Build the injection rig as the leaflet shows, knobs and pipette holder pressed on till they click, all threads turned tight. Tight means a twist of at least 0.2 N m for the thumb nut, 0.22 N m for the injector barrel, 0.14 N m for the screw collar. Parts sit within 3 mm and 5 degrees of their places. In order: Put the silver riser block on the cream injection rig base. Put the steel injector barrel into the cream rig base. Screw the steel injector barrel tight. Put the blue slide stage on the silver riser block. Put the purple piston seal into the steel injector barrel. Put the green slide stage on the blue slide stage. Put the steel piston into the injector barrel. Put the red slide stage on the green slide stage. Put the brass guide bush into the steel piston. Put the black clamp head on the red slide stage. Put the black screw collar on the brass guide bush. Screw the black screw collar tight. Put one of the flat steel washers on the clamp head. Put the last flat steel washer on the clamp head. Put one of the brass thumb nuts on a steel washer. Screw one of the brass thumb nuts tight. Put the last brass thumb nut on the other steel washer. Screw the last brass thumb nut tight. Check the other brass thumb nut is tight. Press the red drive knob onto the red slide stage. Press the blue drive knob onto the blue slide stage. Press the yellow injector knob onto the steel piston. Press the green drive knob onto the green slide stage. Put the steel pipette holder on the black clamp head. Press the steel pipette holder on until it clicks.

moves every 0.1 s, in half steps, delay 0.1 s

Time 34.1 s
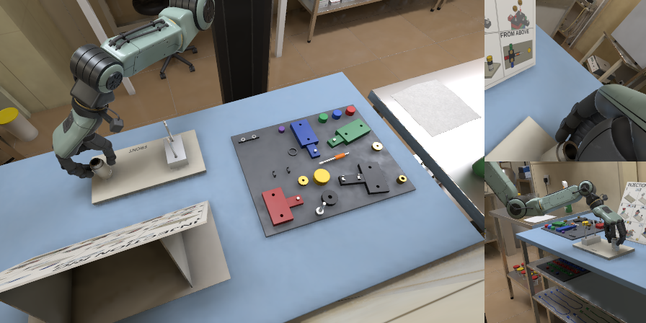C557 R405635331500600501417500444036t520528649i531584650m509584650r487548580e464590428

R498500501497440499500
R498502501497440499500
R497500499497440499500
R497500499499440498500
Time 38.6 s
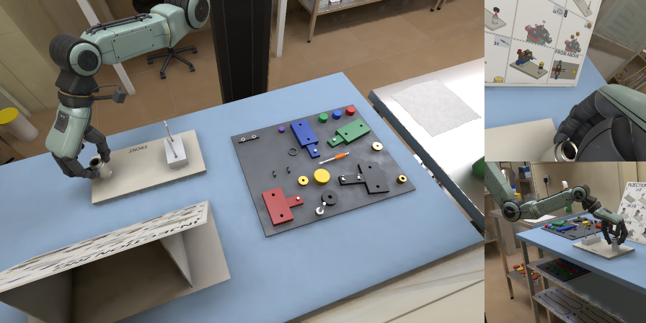C557 R404635331501600499440500420024t519533648i531577650m508576650r487552568e462592432

R504500498503562501500
R504500498500562500500
R504500498500562500500
R503500497503566501500
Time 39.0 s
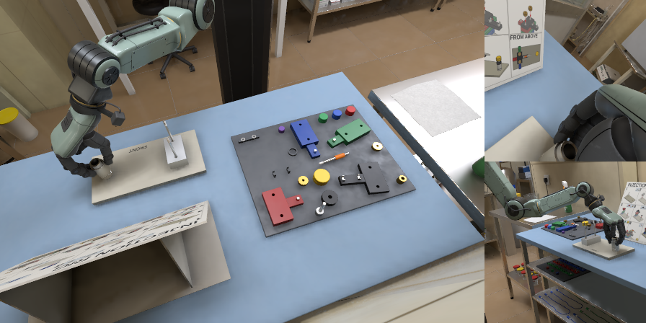C557 R404635331501600499410500457024t519533648i531577650m508576650r487552568e465590426

R503500497504570500500
R503500497502570499500
R503500497502568499500
R502500495502566499500
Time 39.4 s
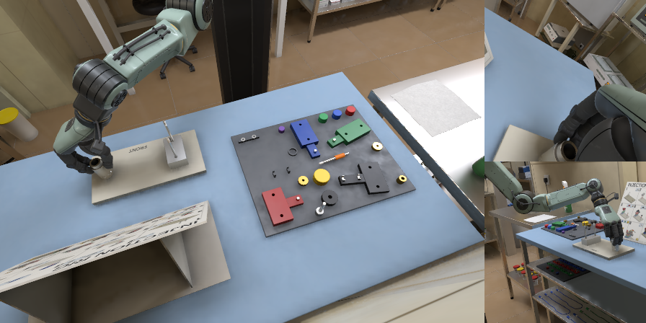C557 R405635331500600499400500508024t519534648i531577650m508576650r487552568e464582413

R502500495504564498500
R503500497504552498500
R500500496502538499500t504517495
R500500496502532499500
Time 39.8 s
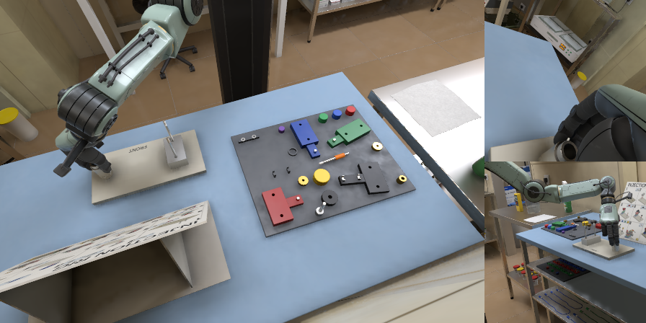C557 R405635331500600500413500550024t518534648i531577650m508576650r487552568e461570400

R501500497502532499500
R500500496500532500500
R500500496499530498500
R501500497501522497500
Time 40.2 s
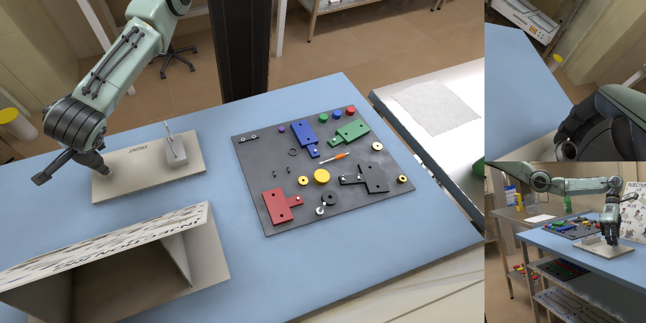C557 R405635331499600500428500570024t519534648i531577650m508576650r487552568e457558391

hold
hold
hold
Rt503512497i499493498m500494497
R501500497500496500500t501503499i500498499m500498499
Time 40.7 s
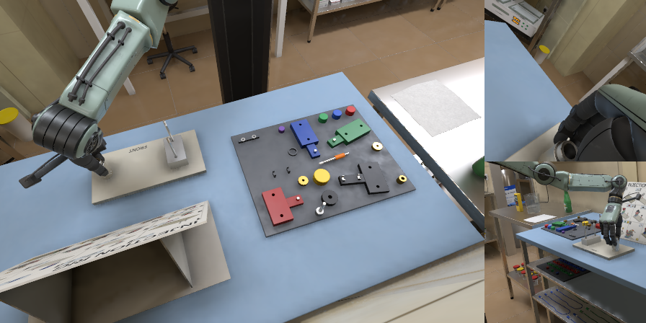C557 R405635331500600500433500574024t519534648i531577650m508576650r487552568e456555389

R501500497500494500500t500499500i500501500m500501500
R500500496499494498500
R499500498499494498500t500499500i500501500m500501500
R499500498500490500500m500501500
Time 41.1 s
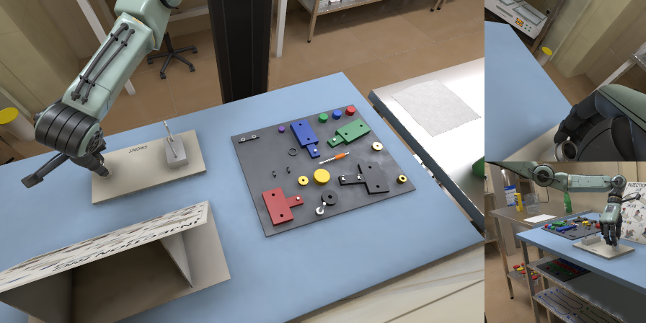C557 R405635331500600500431500572028t519532648i531579650m508578650r487552568e457558391

R501500497500478500500t500497500i500503500m500503500
R502500499500466500500t500496500i500504500m500504500
R503502501500460500500t500497500m500503499
R501500502500458500500t500499500
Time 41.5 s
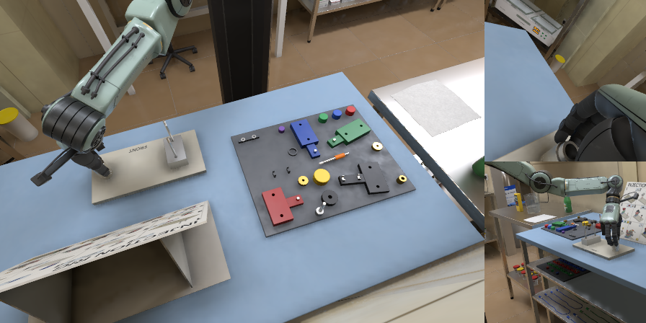C557 R405635331500600500418500557034t519529648i531583650m508582650r487552568e460569399

R501500502500458500500t500501500r500500501
R500502500500452500500m500501500r500499502
R500502500500440500500r500498506
R499500503498432501500r500499506
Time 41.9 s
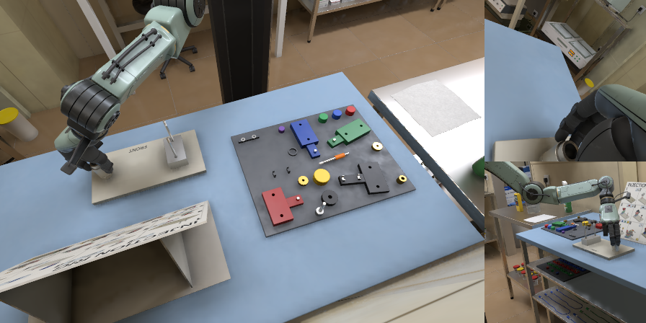C557 R405635331501600501403501524035t519529648i531584650m508583650r487551569e464580411

R500500504498430501500t500499501r500499507
R499500503498430501500r500499506
R500502500498430501500r500498504
R500502500498434501500r500499502
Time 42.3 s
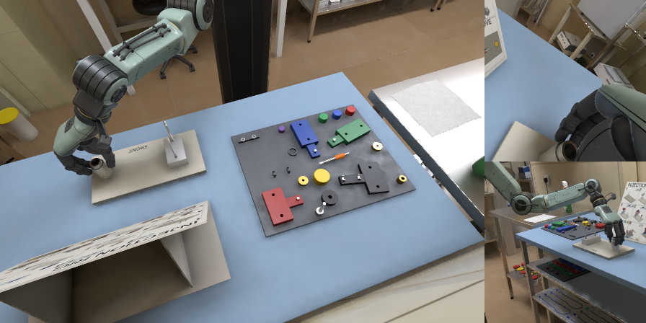C557 R405635331500600501405500470036t519528649i531584650m508584650r487549578e465589425

R500500500499438498500
R498500501499440498500r500500501
R498502501497440499500
R498502501497440499500
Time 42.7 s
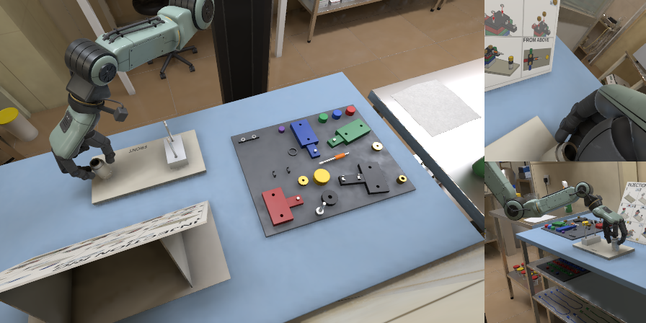C557 R405635331499600501430500429036t519528649i531584650m508584650r487548579e463591431

R498500501499440498500
R497500499499440498500
R499500498499440498500
R500500500498438496500
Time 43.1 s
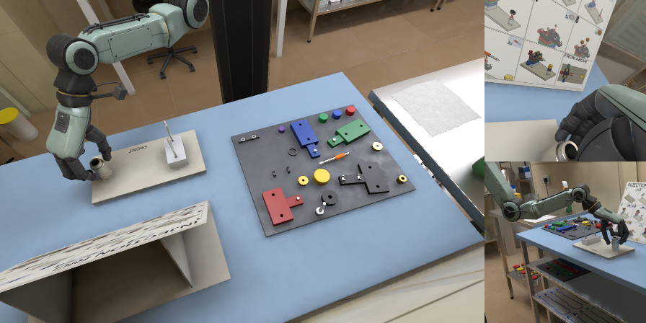C557 R404635331499600500470500405036t519528649i531584650m508584650r487548580e457590431

R498500501498438496500
R497500499501436497500
R499500498501434497500
R499500498501430497500
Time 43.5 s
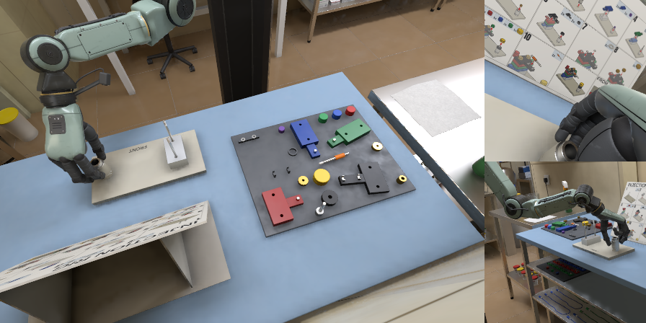C557 R404635331499600500519500402036t519528649i531584650m508584650r487548580e447583425

R498500501501434497500
R500496500499444498500
R500498500499454498500
R500498500501458497500
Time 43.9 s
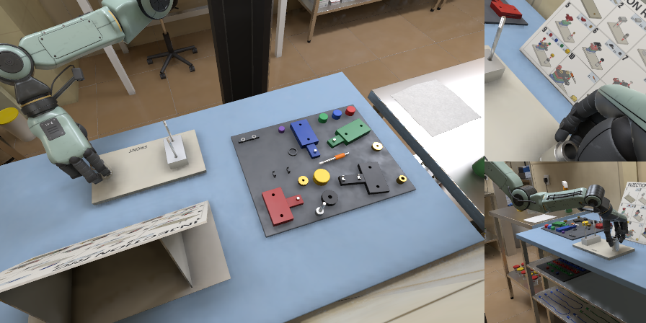C557 R404635331499600499561500421036t519528649i531584650m508584650r487548580e437572416

R500498500502458499500
R499498498502464499500
R500500500500480500500
hold
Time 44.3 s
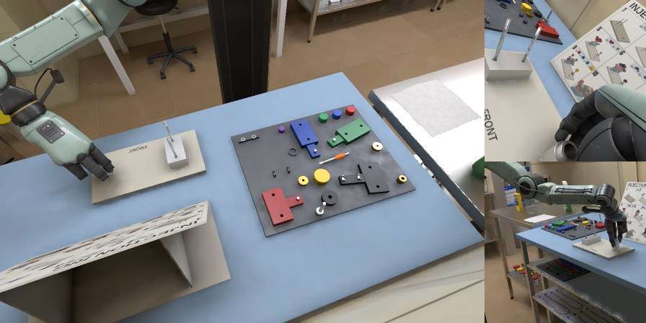C557 R404635331500600500581500442036t519528649i531584650m508584650r487548580e431561409

hold
hold
Rt500504500i499497500m500498501
R499500498t500506500i499494500m500496501
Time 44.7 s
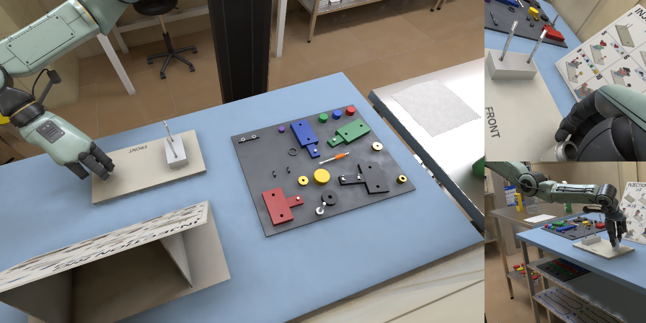C557 R404635331500600499582500442036t519528649i531583650m508584650r487548580e431561409

Rt500506500i500494500m500495500
Rt500506500i500494500m500494500
Rt500501499i500500499m500494499
Rm500494499
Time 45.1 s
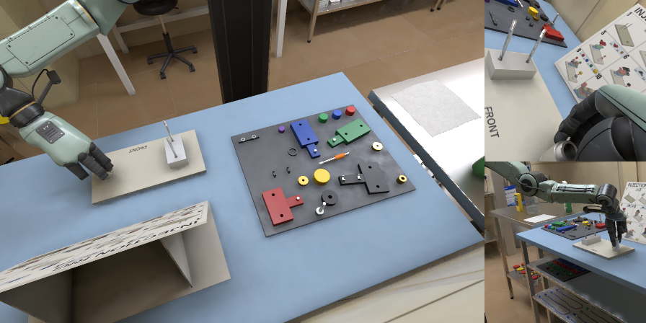C557 R404635331500600500582500442026t519533650i531579651m508578650r487548580e431561409

Rt501508498i499495499m500498499r500500499
Rt501514497i499491499m500496498r500500497
R499498503500506500500r500500496
R500500500500522500500t501515497i499491498m500495498
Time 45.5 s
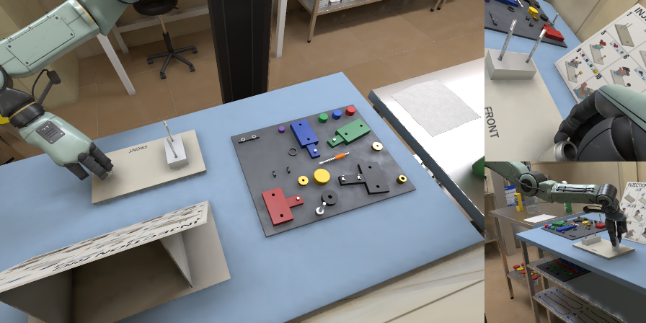C557 R404635331500600500581500442025t519534649i531578651m508577650r487549578e431562409

R501500502500536500500m499494498r500500497
R501498502500542500500t503515497r500500497
R500500500500544500500t504517495i499490497m499493497r500500497
R500500500500552500500t505518495m500492497r500501497
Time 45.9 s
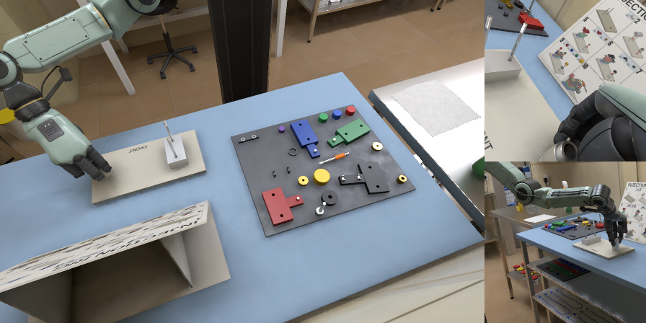C557 R404635331500600500562500422024t517535649i531578651m508577650r487549574e438574418

R503500501500562500500t504520495i498489497r500501497
R503500501500568500500r500501497
R503500501500568500500t505519495r500501497
R504500500501566502500
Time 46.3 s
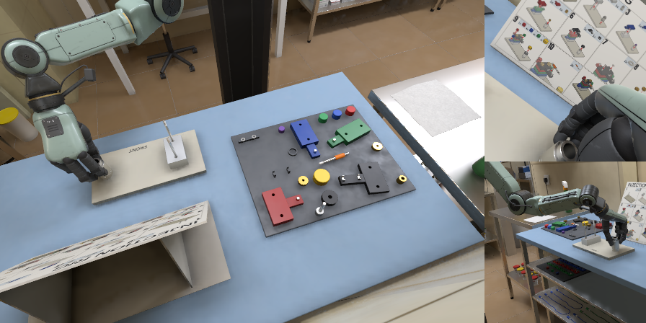C557 R404635331501600500519500402023t517535649i531578650m508576650r487550570e449585427

R504500498501564502500
R504500498501562502500r500502499
R504500498501560502500
R504500498501560502500
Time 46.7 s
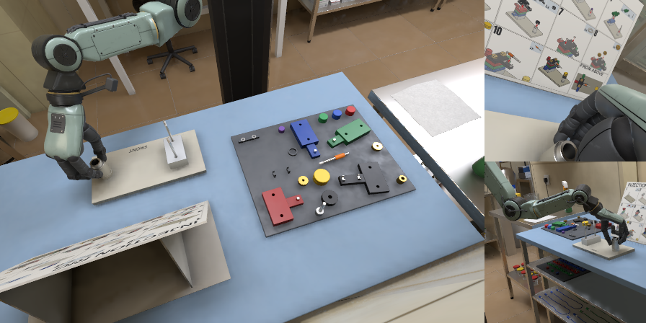C557 R404635331501600500470500405023t518535649i531578651m508576650r487551568e458590432

R504500498501560502500
R504500498501558502500
R504500498500558500500
R503500497500562500500
